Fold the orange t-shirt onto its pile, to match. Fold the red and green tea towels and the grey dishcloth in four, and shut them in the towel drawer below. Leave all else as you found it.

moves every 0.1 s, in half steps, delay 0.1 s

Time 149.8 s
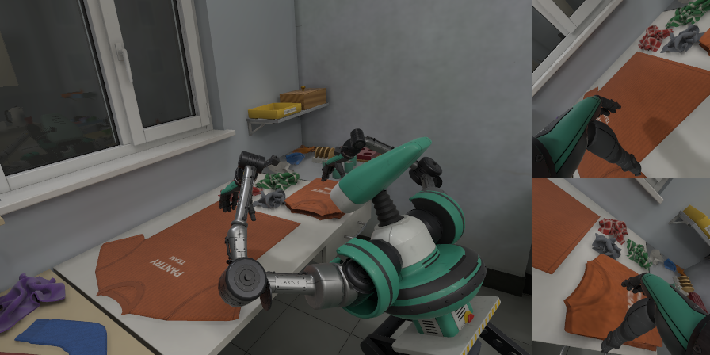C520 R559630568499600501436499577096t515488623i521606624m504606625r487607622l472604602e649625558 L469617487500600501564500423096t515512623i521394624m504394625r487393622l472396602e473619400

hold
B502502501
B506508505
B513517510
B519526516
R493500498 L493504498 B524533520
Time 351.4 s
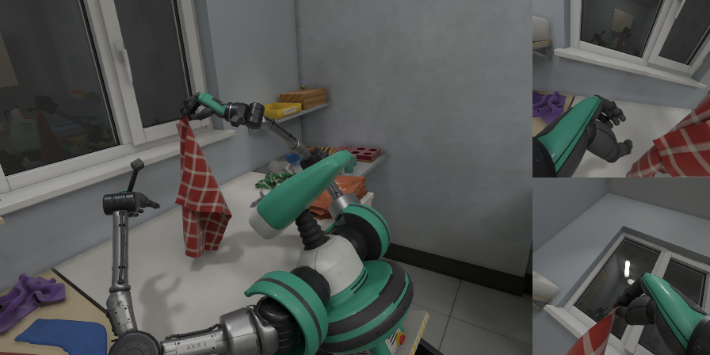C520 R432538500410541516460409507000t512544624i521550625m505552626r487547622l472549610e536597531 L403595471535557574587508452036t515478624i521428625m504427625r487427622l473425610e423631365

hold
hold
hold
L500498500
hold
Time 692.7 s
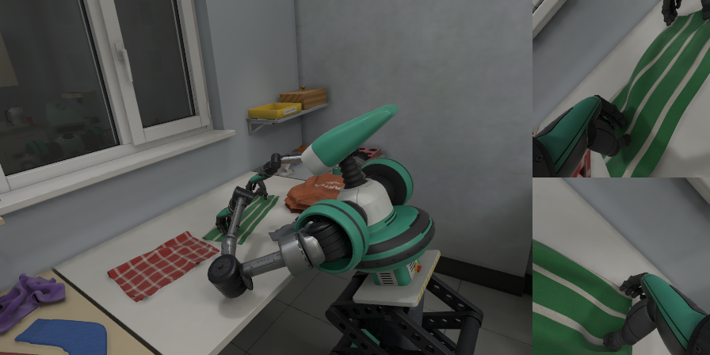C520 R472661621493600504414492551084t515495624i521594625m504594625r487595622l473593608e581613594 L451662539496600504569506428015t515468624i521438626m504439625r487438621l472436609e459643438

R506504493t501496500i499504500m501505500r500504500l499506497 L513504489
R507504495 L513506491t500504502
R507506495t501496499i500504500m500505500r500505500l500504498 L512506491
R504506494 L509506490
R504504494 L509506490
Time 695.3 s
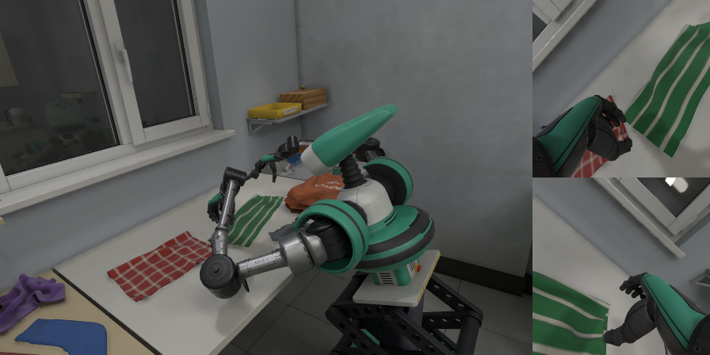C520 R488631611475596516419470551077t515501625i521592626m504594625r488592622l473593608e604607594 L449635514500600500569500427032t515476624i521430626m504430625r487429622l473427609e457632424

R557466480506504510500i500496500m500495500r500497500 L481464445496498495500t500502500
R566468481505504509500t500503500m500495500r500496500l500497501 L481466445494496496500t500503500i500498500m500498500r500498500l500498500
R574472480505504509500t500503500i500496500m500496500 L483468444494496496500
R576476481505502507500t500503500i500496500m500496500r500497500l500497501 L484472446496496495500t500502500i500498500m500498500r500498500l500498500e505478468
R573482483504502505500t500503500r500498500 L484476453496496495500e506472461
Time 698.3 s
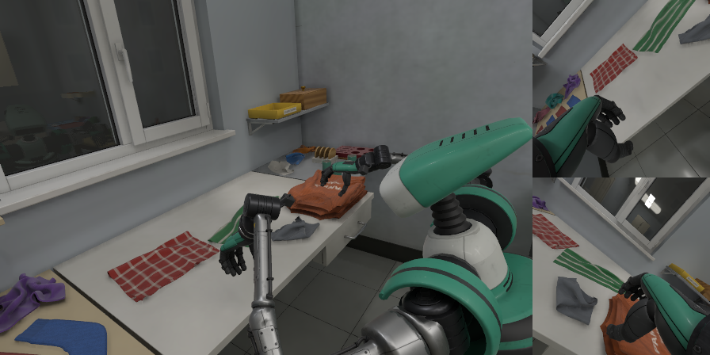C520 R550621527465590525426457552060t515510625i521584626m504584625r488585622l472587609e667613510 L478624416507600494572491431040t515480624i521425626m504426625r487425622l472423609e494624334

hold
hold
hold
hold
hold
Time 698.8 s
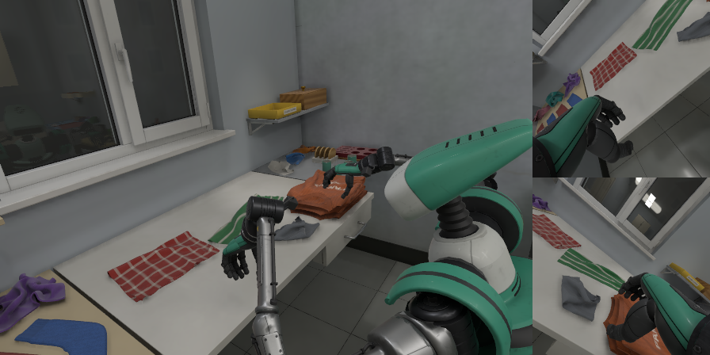C520 R551621527465591524426458552060t515510625i521584626m504584625r488585622l472587609e668613508 L478625415507600494572491431040t515480624i521425626m504426625r487425622l472423609e495624332

hold
hold
hold
hold
hold
Re498506501
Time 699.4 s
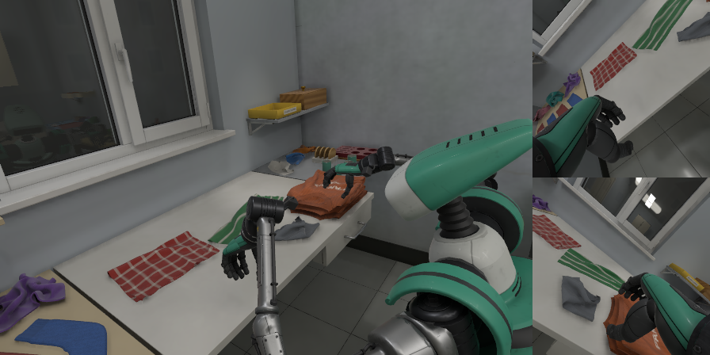C520 R551621526465591524426458552060t515510625i521584626m504584625r488585622l472587609e668613508 L478624415507600494572491431040t515480624i521425626m504426625r487425622l472423609e495624332

hold
Re498504501
R500496500e495510504 Le502498499
Re493514505 Le504498499
hold
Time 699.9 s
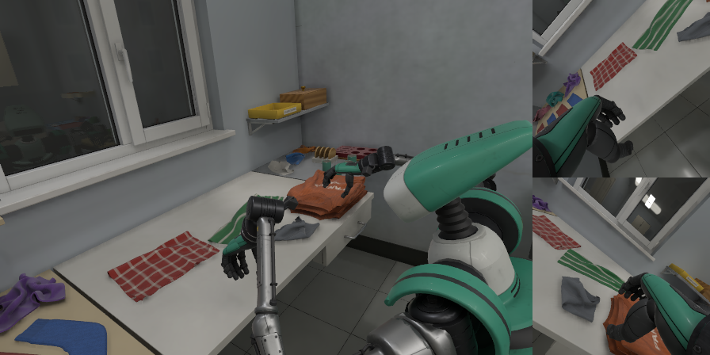C520 R551621526465591524426458552060t515510625i521584626m504584625r488585622l472587609e667615508 L478624415507600494572491431040t515480624i521425626m504426625r487425622l472423609e494625333

Re494514502
Le500498496
R498498501502500499500e491520505 Le501494497
R499494498e487520505
Re490532506
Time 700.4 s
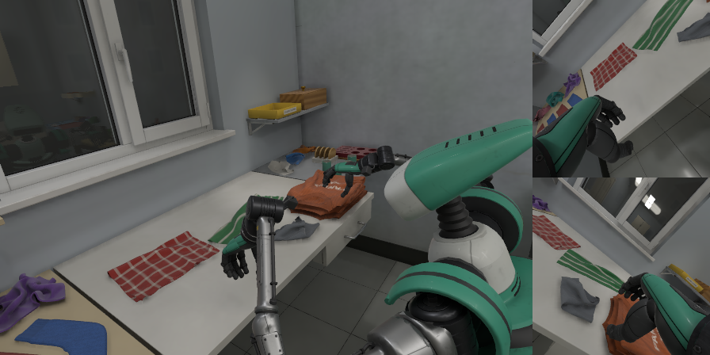C520 R551621526466591525426458552060t515510625i521584626m504584625r488585622l472587609e665619509 L478624415507600494572491431040t515480624i521425626m504426625r487425622l472423609e495624332

Re487530505
Re483536506
R499498498e477544507
Re468558506
Re459566505
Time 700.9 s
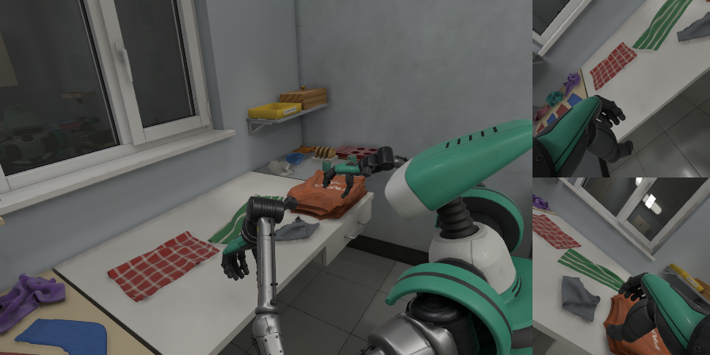C520 R551621526465590524426457553060t515510625i521584626m504584625r488585622l472587609e660629511 L478624415507600494572491431040t515480624i521425626m504426625r487425622l472423609e495624332

R500500500e449574502
Re455562500
hold
hold
hold
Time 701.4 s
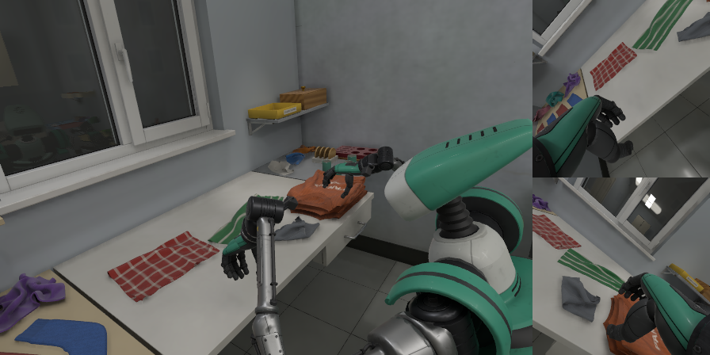C520 R551621526465591524426458553060t515509625i521584626m504584625r488585622l472587609e652641511 L478624415507600494572491431040t515480624i521425626m504426625r487425622l472423609e495624332

hold
R511506502503500501500 L498500494501500497500
R524512506504498505500t500499500r500499500l500499500e536516482 L497498486500500496500
R542520508505498509500t500504500i500498500m500499500e542548465 L495496476501500491500
R551526510509500512500t500501500i500499500r500499500l500499500e539580446 L495498470501500487500
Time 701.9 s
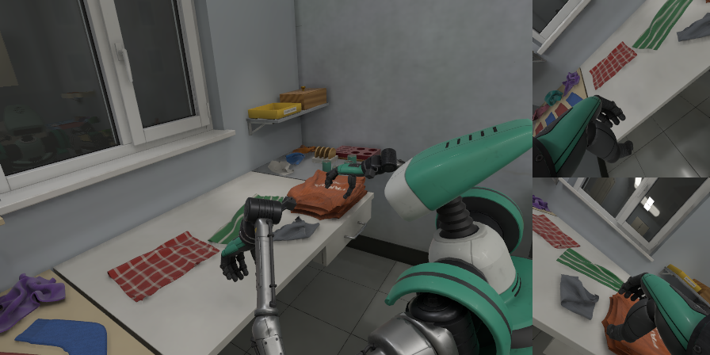C520 R555623528462589526427454551060t515510625i521584626m504584625r488585622l472586609e658645507 L478624413510599494572489431040t515480624i521425626m504426625r487425622l472423609e495624330

R562536517509500513500t500503500i500498500r500499500 L493498464501502485500
R570544520512500515500t500499500i500500499r500499500l500499500 L492498458501502485500
R573550523512502515500t500504500i500498500m500499500 L492498456500502483500
R570552525512502515500t500499500i500499500r500499500l500499500 L494498457500502483500
R563554525512502515500t500504499i500497500m500498499r500499500 L495500459500502483500
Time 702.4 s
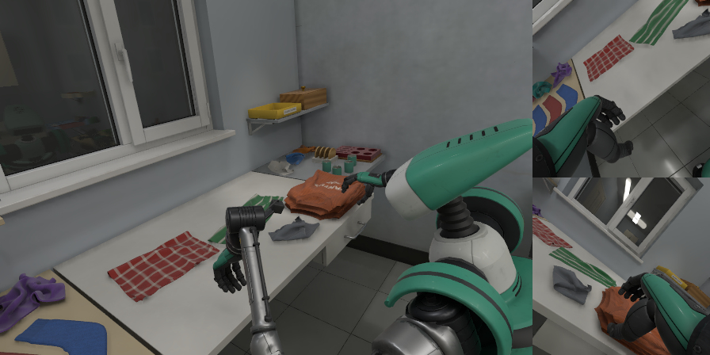C520 R572634533451580535435440546055t515513625i521582625m504583625r488584622l472585609e667670482 L476624402524597495568479430040t515480624i521425626m504426625r487425622l472423609e499623322

R559558526512502515500t500499500i500499500m500499500r500498500l500499500 L495500459500502483500
R558562527512504515500m500499500 L496500461500502483500
R556566530510504515500t500499500m500498500r500498500l500499500 L496500463501502485500
R554570529510504515500l500499500 L496500463499502485500
R549572528510502515500t500502500i500499500m500498500r500498500l500498500 L498500462498504484500
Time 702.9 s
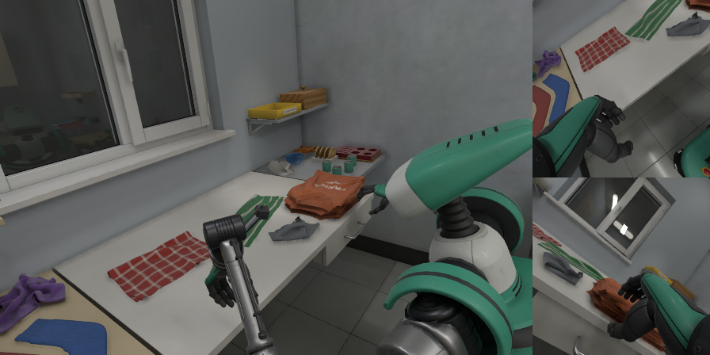C520 R587650541442568544445427541053t515513625i521581625m504581625r488581622l473583609e671679454 L476624393538592494563470429040t515480624i521425626m504426625r487425622l472423609e503621316

R545574528511502513500t500504500i500497500l500499500 L499500460498504484500
R542574527511504513500t500502500i500498500m500499500r500498500l500498500e493506449 L499500458500504483500
R533576526509504512500t500504500i500498500m500499500l500499500e473518459 L498500451498504479500
R523576526508502510500t500501500m500498500r500498500l500498500e469520475 L496502446498506477500
R510572526507500508500t500503500i500498500m500499500l500499500e479512495 L494502445496506478500
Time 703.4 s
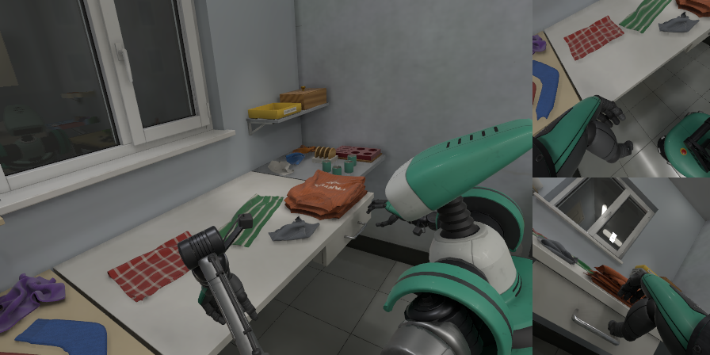C520 R596670548436557551455418536047t515517625i521578625m504579625r488579622l472581609e669682441 L476624381553585491554459426040t515480624i521425626m504426625r487425622l472423609e506619311

R504564526507500506500t500499500i500499500m500499500l500499500e488506507 L495502448494506479500
R498548522504500505500e492504514 L499500458495504482500
R496534517503500503500e497502514 L499500468498502488500
R498518507 L499500481498502494500
R501506502 L500500494
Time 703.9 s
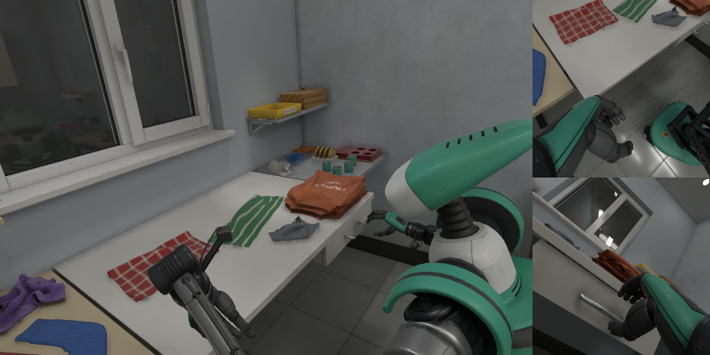C520 R596681553434553553458415533046t515516625i521577625m504578625r488578622l472580609e667683443 L476624371563577487546450426040t515480624i521425626m504426625r487425622l472423609e508618309

hold
hold
R496500501l500499500
R493504503t500502500i500498500m500498500r500498500l500498500
R487508505t500505500m500499500
R483510506t500502500i500498500m500498500r500498500l500498500
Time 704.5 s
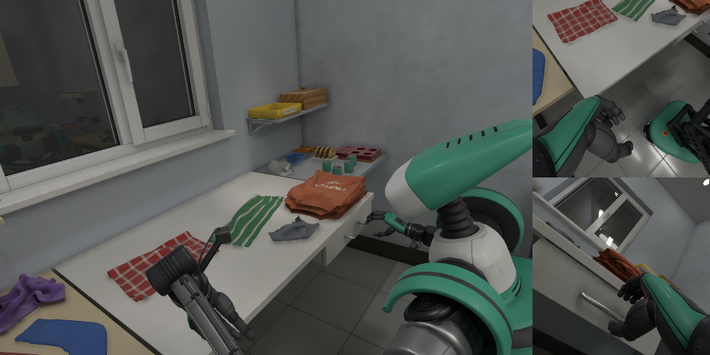C520 R595682553434553553458415533045t515517625i521576625m504577625r488577622l472579609e666683444 L476624371563577487545450426040t515480624i521425626m504426625r487425622l472423609e508619310

R479512508t500503500i500498500r500498500
R478514510t500508499i500495500m500497500r500498500l500498500
R479514512t500501500i500499500m500500501l500498500
R476514511t500505499i500497500m500498500r500498500
R477514513t500497500i500501500
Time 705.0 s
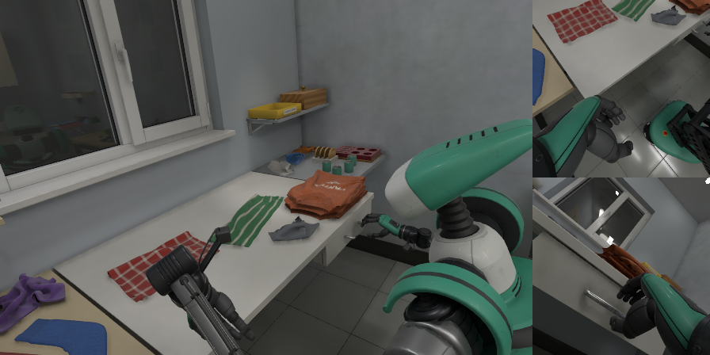C520 R589685556434553553458415533036t515523624i521573625m504575626r488574622l472576609e662685447 L476624371563577487545450426040t515480624i521425626m504426625r487425622l472423609e508619310

R480514514t500498500i500499500m500498500l500499500
R482512514i500501500
R485510510m500499500
R488508509
R491506505
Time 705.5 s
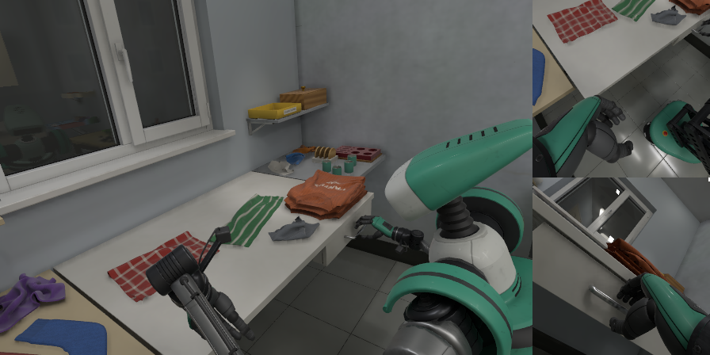C520 R584689559434553553458415533037t515521624i521573625m504573625r488573622l472575609e657687450 L476624371563577487545450426040t515480624i521425626m504426625r487425622l472423609e508619310

R495502504
hold
hold
Rt500502500i500497500m500497500r500496500l500497500
Rt500504500i500495500m500495500r500494500l500495500
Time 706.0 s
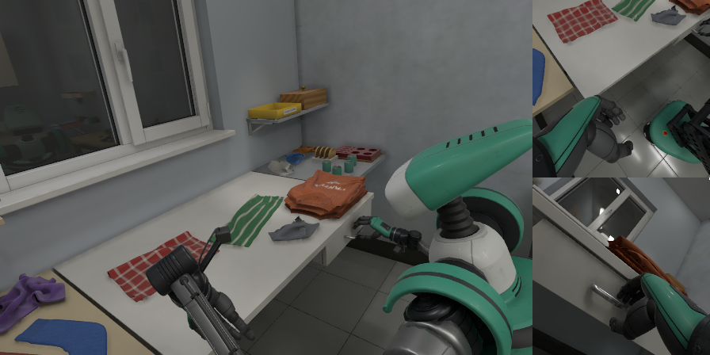C520 R583689560434553553458415533036t515521624i521572625m504572625r488572622l472574609e657687451 L476624371563577487545450426040t515480624i521425626m504426625r487425622l472423609e508619310

Rt500504500i500495500m500495500r500494500l500495500
Rt500504500i500495500m500495500r500494500l500495500
Rt500503500i500495500m500495500r500494500l500495500
Rt500503500i500495500m500495500r500494500l500495500
Rt500504500i500495500m500495500r500494500l500495500
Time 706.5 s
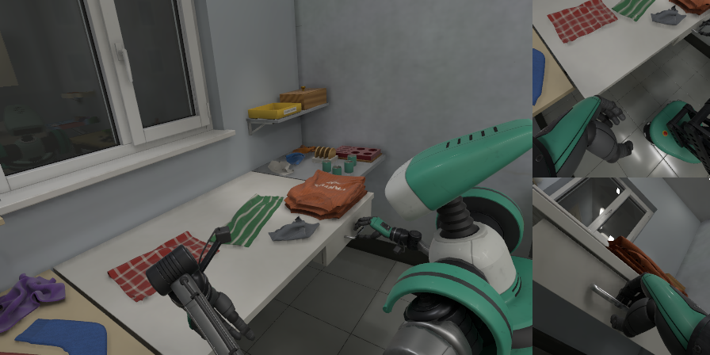C520 R583689560434553553458415533022t515527624i521564626m504564625r488562622l472566609e657687451 L476624371563577487545450426040t515480624i521425626m504426625r487425622l472423609e508619310

Ri500494500m500495500r500494500l500495500
Rt500504500i500494500m500495500r500494500l500495500
Rt499504500i500494500m500495500r500499499l501495500
Rt499504500i500494500m500495500l501495500
Rt500504500i500494500m500495500r500500499l500495500
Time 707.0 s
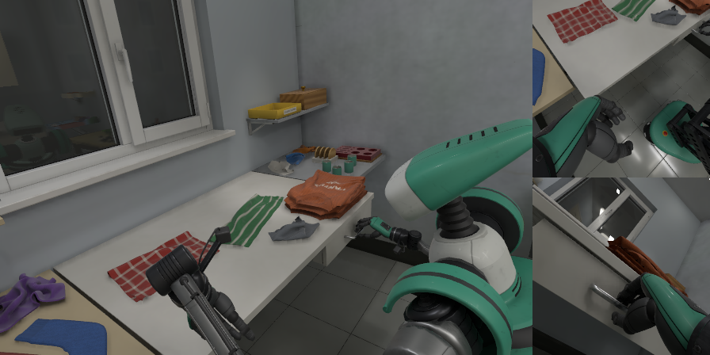C520 R583689560434553553458415533009t515533624i521556626m504556626r488558622l473558609e657687451 L475624371563577487545450426040t515480624i521425626m504426625r487425622l472423609e508619310

Rt500505500i500499499m500495500l500495500
Rt500505500m500495500l500501500
Rt500505500m500500499
Rt500505500
Rt500505500
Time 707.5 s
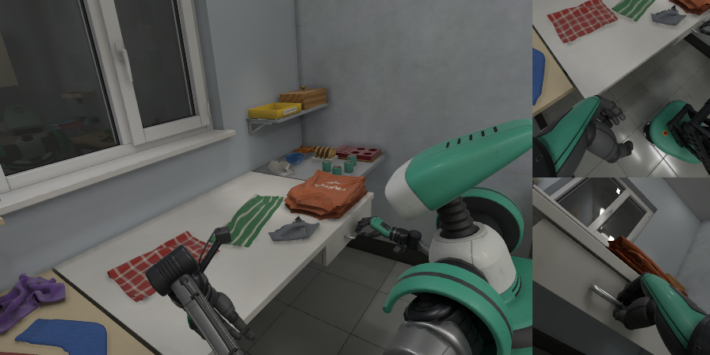C520 R583689560434553553458415533001t515539625i521556625m504554626r488558622l472558609e657687451 L475624371563577487545450426040t515480624i521425626m504426626r487425622l472423609e508619310

Rt500505498i500496499m500495499l500499500
Rt502515493i499490496m500492497r500497499
Rt503525488i499485494m501489496r500495498l500498499
Rt503526487i499485493m501491495l500497499
hold
R503496497i499487494l500499500
